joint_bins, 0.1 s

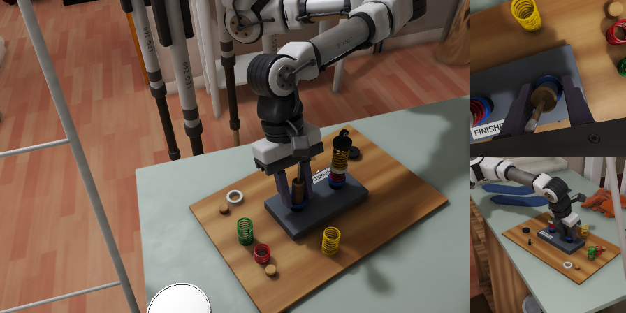R joints -30 106 83 117 94 85 -81, 690 -224 63, 37 -5 -93, -12 -99 0, 33. Torso joints 637. Base. Camera 1026 -535 624, -61 35 -71, 56 83 -8

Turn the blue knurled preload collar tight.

132 131 130 126 127 133 110 107 128 128 128 128
